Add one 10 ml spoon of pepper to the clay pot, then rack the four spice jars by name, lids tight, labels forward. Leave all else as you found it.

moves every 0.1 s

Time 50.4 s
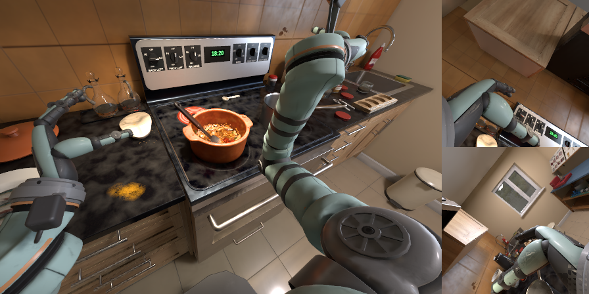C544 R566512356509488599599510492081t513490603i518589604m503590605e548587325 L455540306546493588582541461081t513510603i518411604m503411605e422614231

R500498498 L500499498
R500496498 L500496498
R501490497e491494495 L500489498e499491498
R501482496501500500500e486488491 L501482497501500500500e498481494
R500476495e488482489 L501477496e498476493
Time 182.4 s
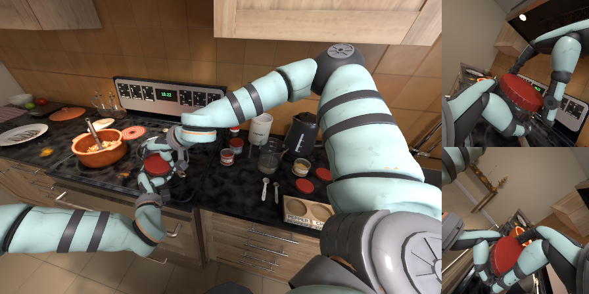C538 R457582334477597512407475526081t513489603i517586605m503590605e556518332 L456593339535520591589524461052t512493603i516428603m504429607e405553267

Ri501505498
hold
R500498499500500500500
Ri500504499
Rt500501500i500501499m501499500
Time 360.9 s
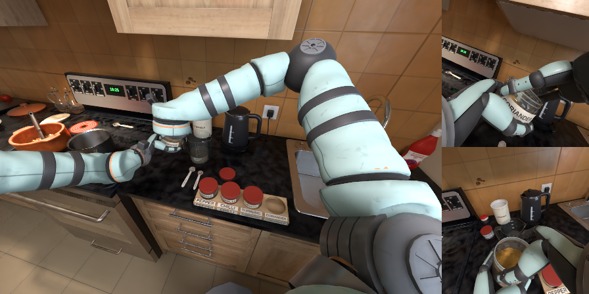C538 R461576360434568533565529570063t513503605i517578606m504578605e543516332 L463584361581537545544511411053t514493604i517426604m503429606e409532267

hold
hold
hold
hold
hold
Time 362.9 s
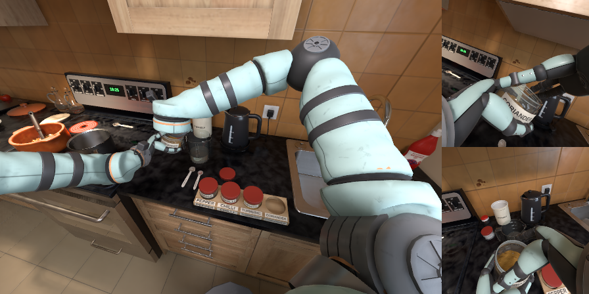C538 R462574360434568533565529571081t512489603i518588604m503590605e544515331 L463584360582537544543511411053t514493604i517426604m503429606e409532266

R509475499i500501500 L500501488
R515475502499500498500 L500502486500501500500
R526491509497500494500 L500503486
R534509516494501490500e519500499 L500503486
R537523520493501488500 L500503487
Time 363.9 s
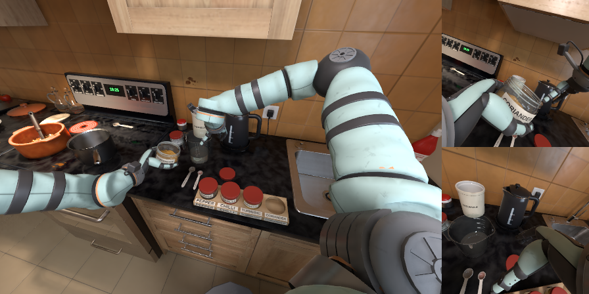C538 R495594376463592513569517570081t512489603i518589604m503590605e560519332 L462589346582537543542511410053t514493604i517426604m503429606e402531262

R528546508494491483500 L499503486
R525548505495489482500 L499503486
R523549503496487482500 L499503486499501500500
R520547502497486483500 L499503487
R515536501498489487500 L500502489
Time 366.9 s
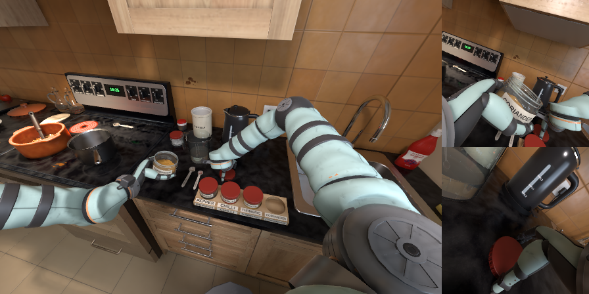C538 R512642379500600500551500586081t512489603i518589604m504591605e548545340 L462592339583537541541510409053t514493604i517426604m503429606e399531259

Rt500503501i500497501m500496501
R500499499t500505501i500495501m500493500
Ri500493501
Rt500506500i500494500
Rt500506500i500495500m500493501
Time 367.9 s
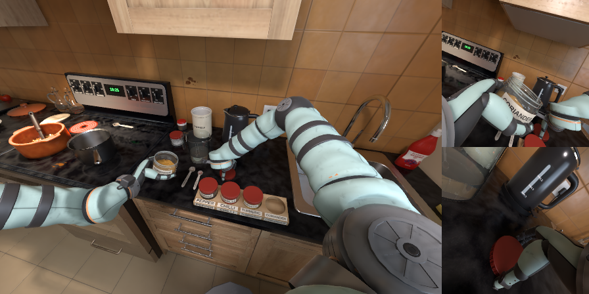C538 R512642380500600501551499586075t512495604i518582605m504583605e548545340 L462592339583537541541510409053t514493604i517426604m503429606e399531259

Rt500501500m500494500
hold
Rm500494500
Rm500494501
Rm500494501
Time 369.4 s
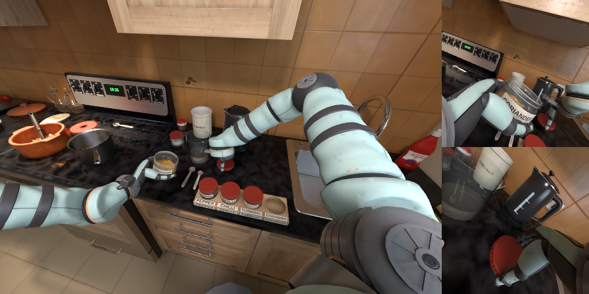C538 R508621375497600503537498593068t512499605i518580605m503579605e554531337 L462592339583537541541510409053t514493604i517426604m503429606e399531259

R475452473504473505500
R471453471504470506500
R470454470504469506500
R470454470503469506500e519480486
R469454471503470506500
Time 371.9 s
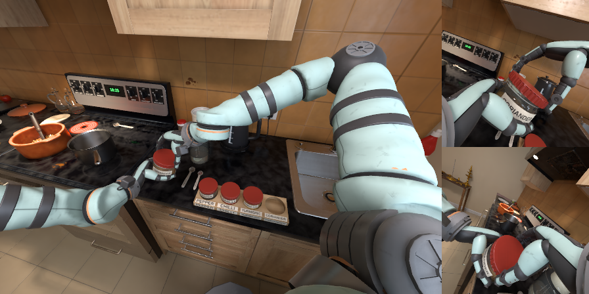C538 R462581339465593492427478564068t512499605i517580605m503579605e564517330 L462593339583537541541509409053t514493604i516426604m503429606e399532259

R499503497499501500500
R500502498496509499500
R500502498492519498500
R499502498488531497500e475490499
R499500497485541496500
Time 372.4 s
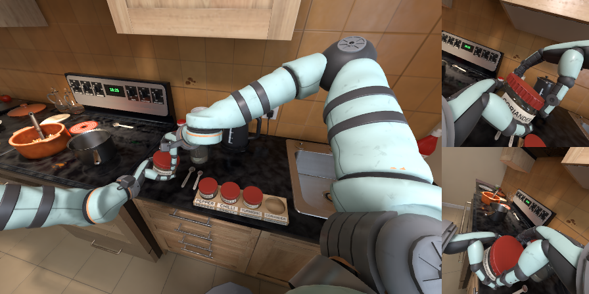C538 R462581338464593492454490588068t511499605i518580605m504579605e558515330 L462593339583537541541510409053t513493604i517426604m503429606e399532259

R499500497484544495500
R499499497484545495500
R500499497484545496500
R500500498484545496500
R501500498484545495500
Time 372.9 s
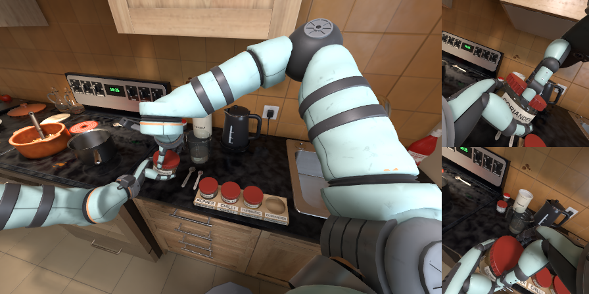C538 R462581338465593493536521591068t511499605i518580605m504579605e540510328 L462593339583537541541510409053t513493604i517426604m503429606e399531260

R500499498483545496500
R500499498483545496500
R500499498483545496500
R500498498483545496500
R500498498483545496500t505544494i499469498m500483498
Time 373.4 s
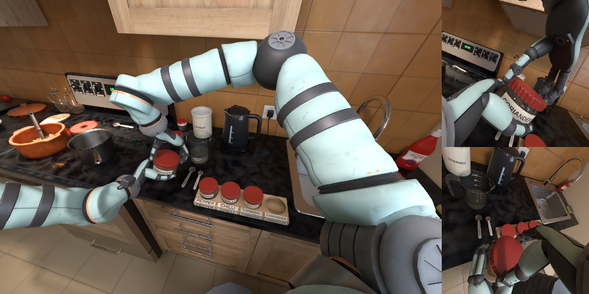C538 R462581338466594492591535523068t511499605i518580605m504579605e527513327 L462592339583538541541510409053t513493604i517426604m503429606e399531259

R500499498484545496500
R500499499484545496500
R500499499484545497500
R500499499484544497500
R501499499483544497500
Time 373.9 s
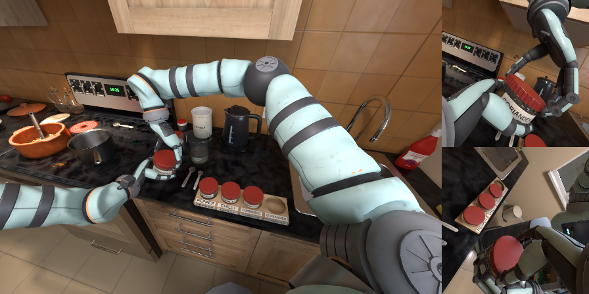C538 R462581338466594492575522438068t511499605i518580605m504579605e525523331 L462592339583538541541510409053t513493604i517426604m503429606e399531259

R501499499483545497500
R501499500484545497500
R501499500484544497500
R501499500484545497500t506544494e531516510
R501499499484545497500
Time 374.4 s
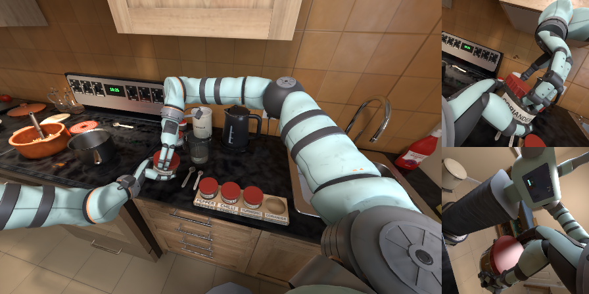C538 R462581338466594492501492400068t512499605i517580605m503579605e538534337 L462593339583538541541510409053t513493604i517426604m503429606e399531259

R501499499484545497500
R501499499484545497500
R501499499484545497500
R501499499484544497500
R501499499487537498500
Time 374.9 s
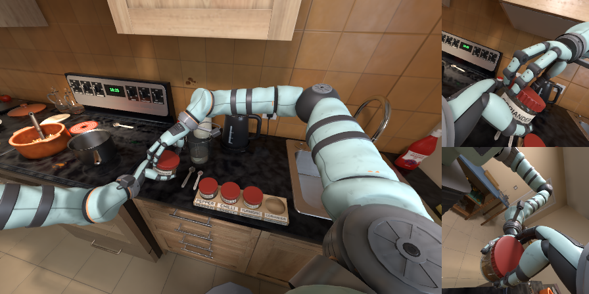C538 R462582338466594492429469437066t503501604i522579606m505580605e558537338 L462593339584538540539509409053t513493604i517426604m503429606e399532259

R500498499491527499500t516542494m498482498e517491495
R499498500495516500500t520542495m498481498 L499498498501498500500
R499498500498507500500t523542494
Rt525542494i493470497
Rt526542494i493469497
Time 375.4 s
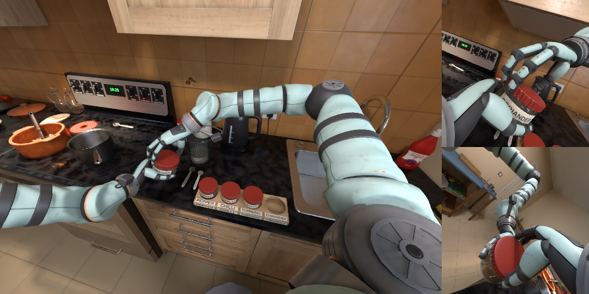C538 R462581338466593491420466451066t502501604i523579606m504580605e563535337 L462592339584537538538509408053t513493604i517427604m503429606e398532259

Rt526543493i492469497
Rt526543493m498482498
hold
Rt524544492
hold
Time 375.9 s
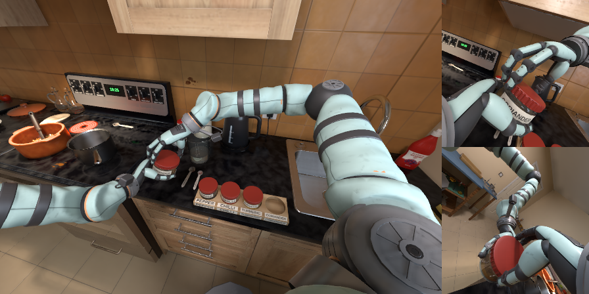C538 R462581338465593492420466450067t509500605i521579606m503579605e563535337 L463592338584538538538509408052t513493604i518427604m503429606e398531259

hold
hold
hold
hold
R501499499498505500500
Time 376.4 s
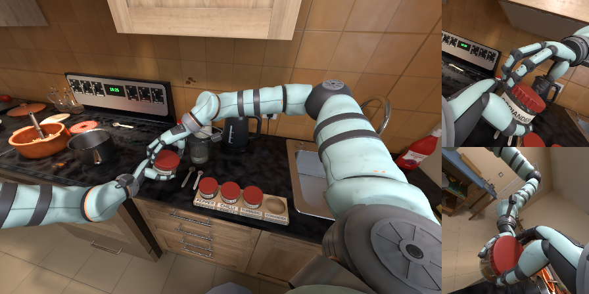C538 R462581338465593492420466450067t510499605i521579606m502579605e563535337 L463592338584538538538509408052t513493604i518427604m503429606e398531259

hold
R500498499
hold
hold
hold
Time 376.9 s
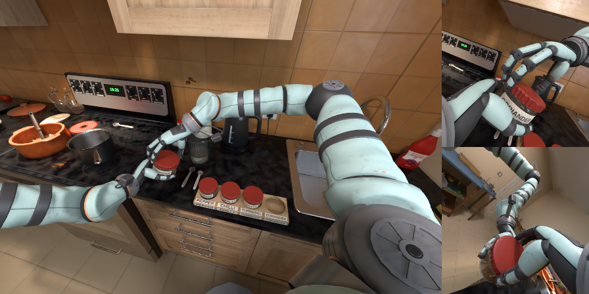C538 R462581338465593491420466451067t510499605i521579606m502579605e563535337 L463592338584538538538509408052t513493604i518427604m503429606e398531259

Rt521545492i494468497m500484498
hold
hold
hold
hold
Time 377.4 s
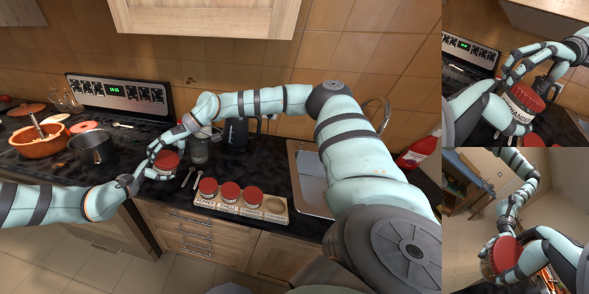C538 R462581338465593491420466451067t512499605i519580606m502578605e563535337 L463592338584538538538509408052t513493604i518427604m503429606e398531259

Lt503459490i499524499m501522495
Lt501479500i500510503m500508499
Lt500506502i500493502m500489500
R500498499499505499500 Lt501516500i500489500m500482499
R500498499t512545492i497469497m502487498 Lt503514498i499490498m500480497
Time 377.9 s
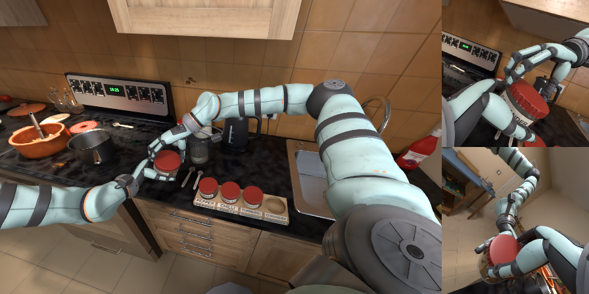C538 R462581339466594492418466453064t533500604i513579605m500574605e564534337 L462592338584538540539509408079t511507604i518416606m504416607e398531259

Rt497544494i500470498 Lt503510498i499490497m500488498
Rt489542495m504491499 Lt502505498i500495498m500496499
Rt485542495 Li500499500m500501500
Rt485542495m505490499 Lt501498500
Rt486542494i503470498 Lt500496501
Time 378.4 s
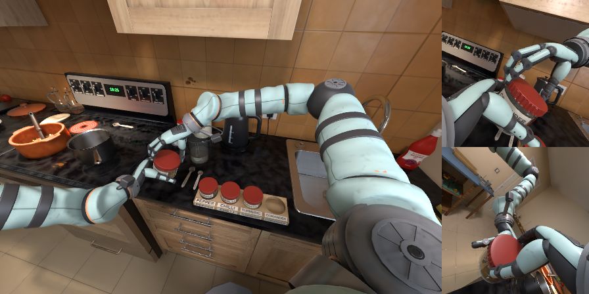C538 R462581339466594492417466455065t525500605i513580605m500576605e564534336 L462592339583537541541510409081t514516601i517409604m504410605e399531259

R503497498t488543494m505487499 Lt500495502
R509495501t489544493 Lt500495502i500502501
R517493505 Lt500495502
R527491509
R535492509 Lt499499501
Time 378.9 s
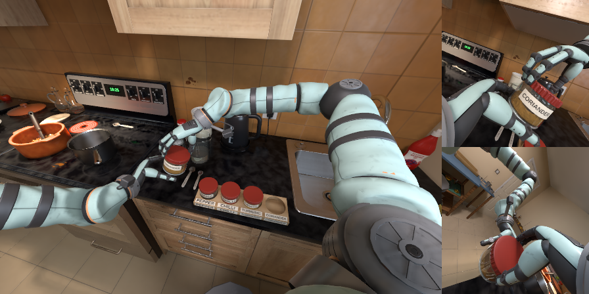C538 R472579342466594492418466455067t510499605i517580606m502578605e571533335 L462592339583537541541510409081t514510603i517411604m504410605e399531259

R541496507500499498500
R545502503500498496500 Lt499501500i500499500
R549509498500497494500t503543494m503484498
R551515494500497493500
R551516493501497493500
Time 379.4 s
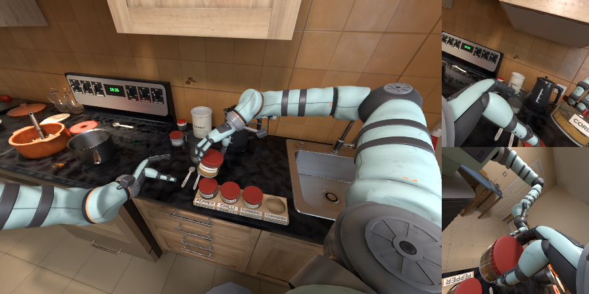C538 R498584343474596492417473452067t510499605i517580606m503578605e588533326 L462592339583537541541510409081t513510603i517412604m504410605e399531259

R551516493501496493500
R552517493500496493500t504544494
R552517493500496492500
R551516493501497492500
R551517493501497493500
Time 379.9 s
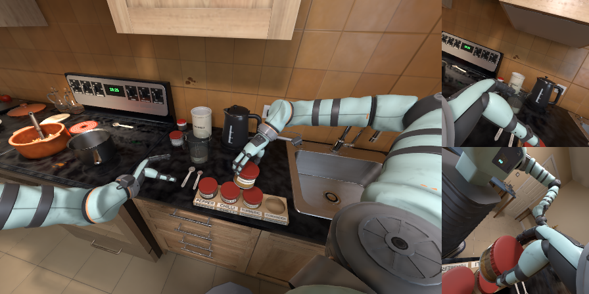C538 R527594340486599492417484446067t510499605i517580606m503578605e602532314 L462592339583537541541510409081t512510603i517412604m504410605e398531259

R551518493501496493500
R551520492502496493500t505544494
R549523491503497493500
R542523491504498493500
R531521492504498495500
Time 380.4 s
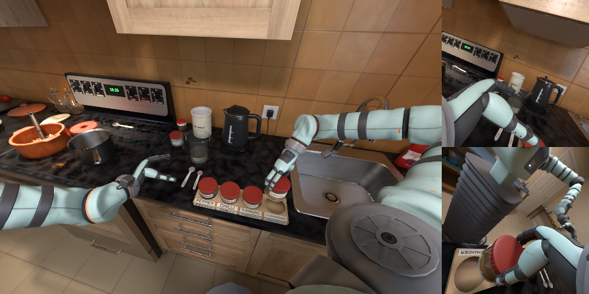C538 R553607337498600497419497442067t512499605i517580606m503578606e610531303 L462592339583537541541510409081t512510603i517412604m504410605e398531259

R519515494503498497500
hold
hold
R499498499
R500498498500499499500
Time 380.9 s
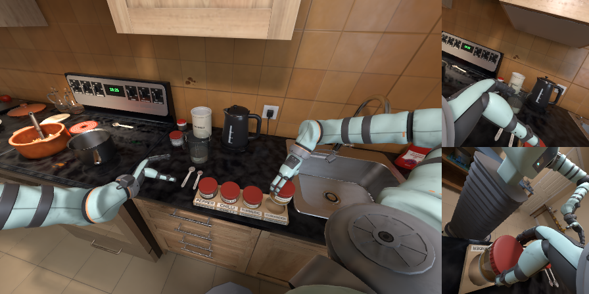C538 R556610336500600499420499440067t512499605i517580606m503578606e611531301 L462592339583537541541510409081t512510603i517412604m504410605e398531259

R500498498
R499498498501499500500
hold
hold
hold
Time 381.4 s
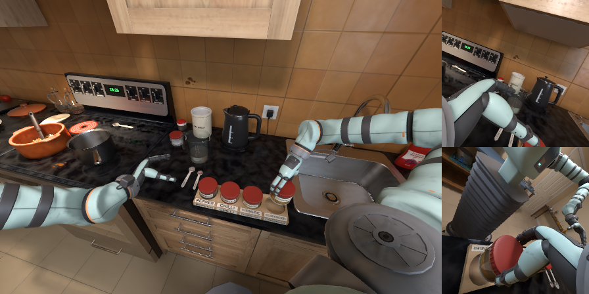C538 R556610336500600500421500439067t512499605i517580606m503578606e610531302 L462592339583537541541510409081t512510603i517412604m504410605e398531259

hold
hold
hold
R499504500499508502500
R500510501498514503500
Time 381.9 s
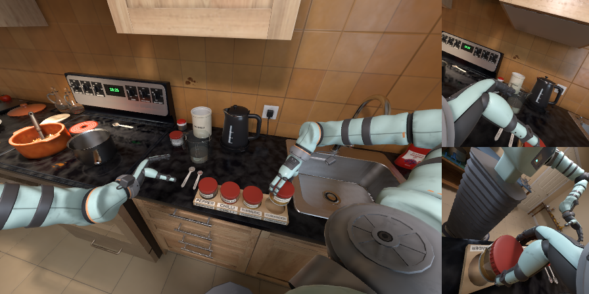C538 R556612336498600499416498446067t512499605i517580606m503578606e611531302 L462592339583537541541510409081t512510603i517412604m504410605e398531259

R501516500499511502500
R500520499500505500500
R499522499500502500500
R499521499
R500517499
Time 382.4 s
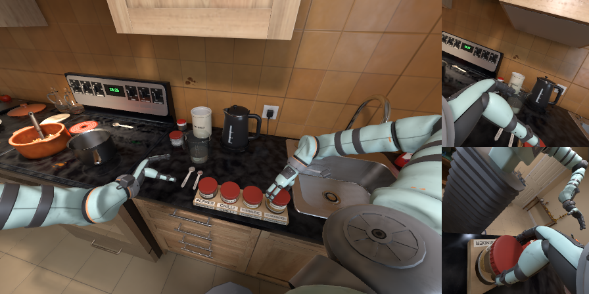C538 R556624337497600498412496452067t512499605i517580606m503578606e609534306 L462592339583537541541510409081t512510603i517412604m504410605e398531259

R500513498
R500509498
R500505498
R499503498
R499502499
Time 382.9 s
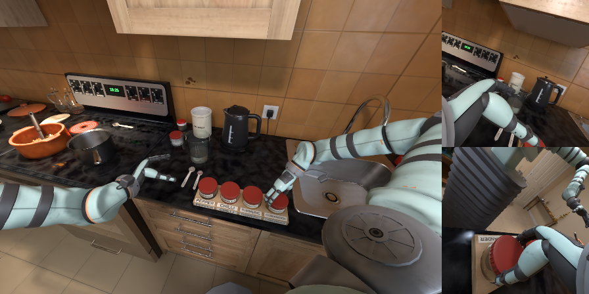C538 R556629337497600498412496452067t512499605i517580606m503578605e608536308 L462592339583537541541510409081t512510603i517412604m504410605e398531259

hold
R500499499
hold
hold
R500500499t501523500i499484501m501492499
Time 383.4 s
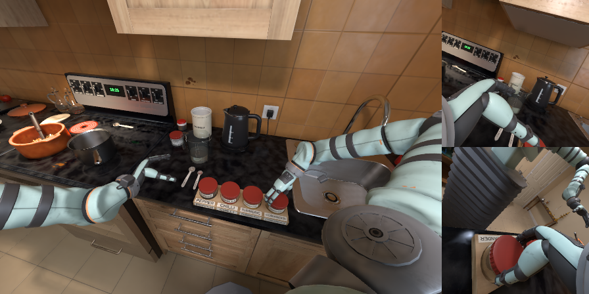C538 R556629337497600498412496452067t512499605i517580606m503578605e608536309 L462592339583537541541510409081t512510603i517412604m504410605e398531260

Rt500499500i500499500m500499500
Ri500501500m500501500
Rt500499500i499501500m500501500
Rt500499500i499501500m500502500
Rt500498500i499502500m500503500
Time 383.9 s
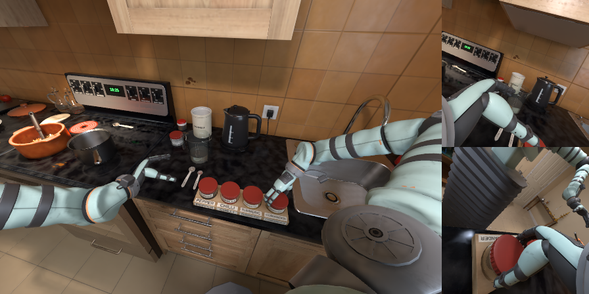C538 R556629337497600498412496452074t512496604i517583605m503581605e607536309 L462592339583537541541510409081t512510603i517412604m504410605e399531259

Rt500494499i500505499m501510500
Ri500506499
Rm500506500
Rm500501500
hold
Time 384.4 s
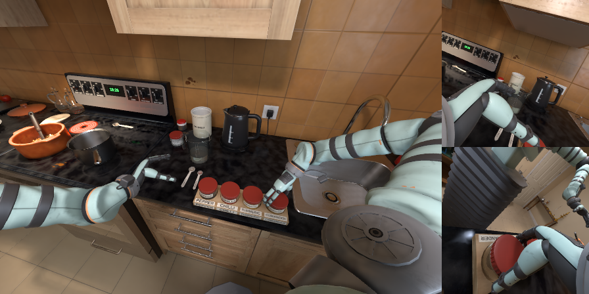C538 R556629337497600498412496452081t512490603i517590604m503590605e607536309 L462592339583537541541510409081t512510603i517412604m504410605e398531259

hold
R500489498
R500474498
R502463493
R507457484
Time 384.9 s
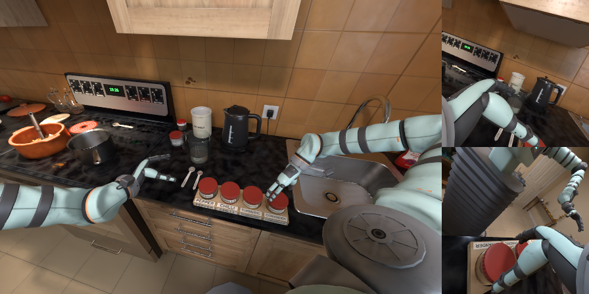C538 R557618335497600498412496453081t512490603i517590604m504590605e610532303 L462592339583537541541510409081t512510603i517412604m504410605e398531259

R512456475499500501500e516486461
R516456468498499501500
R514467472
R507485486
R501495497
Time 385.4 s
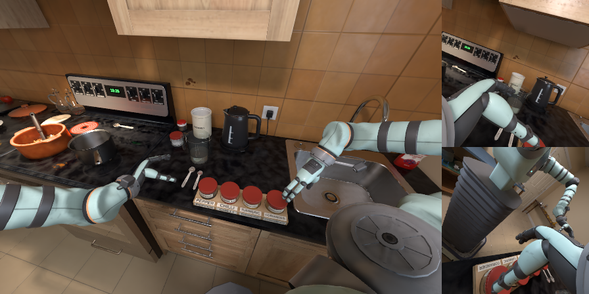C538 R563602325496600497412495452081t512490603i517590604m504590605e616527285 L462592339583537541541510409081t512510603i517412604m504410605e398532260

hold
hold
R500499498
hold
R501498496
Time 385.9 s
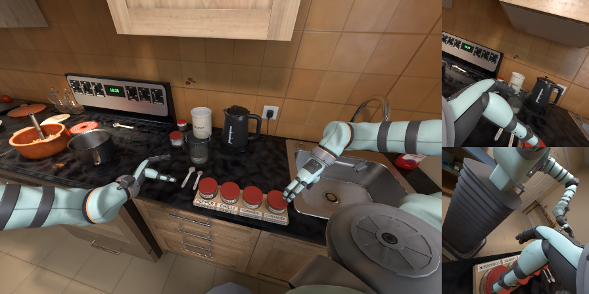C538 R563603324496600496412495452081t512490603i517590604m504590605e617527284 L462593339583537541541510409081t512510603i517412604m504410605e398532260

hold
hold
R499499499
hold
hold
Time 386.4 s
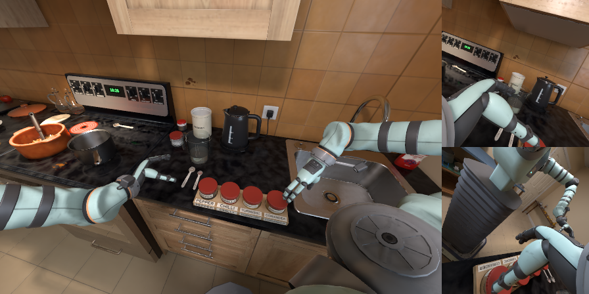C538 R563603324496600496412495452081t512490603i517590604m504590605e617527284 L462593339583537541541510409081t512510603i517412604m504410605e398532260

hold
hold
hold
hold
hold
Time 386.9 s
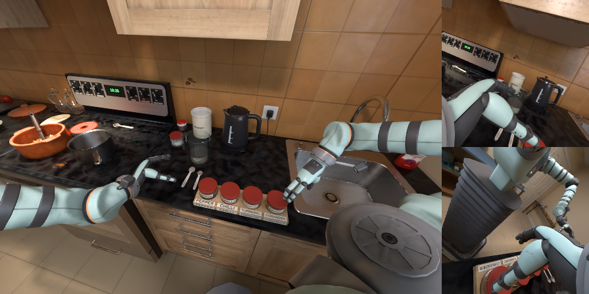C538 R563603324496600496412495452081t512490603i517590604m504590605e617527284 L462593339583537541541510409081t512510603i517412604m504410605e398532260

hold
hold
hold
hold
hold
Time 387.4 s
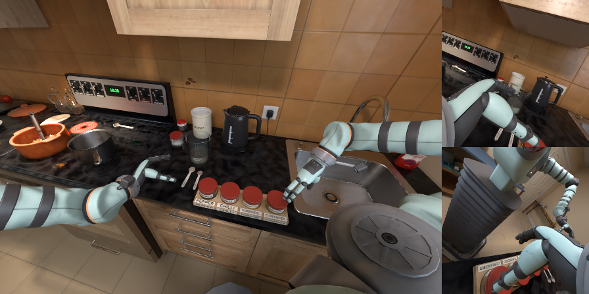C538 R563603324496600496412495452081t512490603i517590604m504590605e617527284 L462593339583537541541510409081t512510603i517412604m504410605e398532260

done
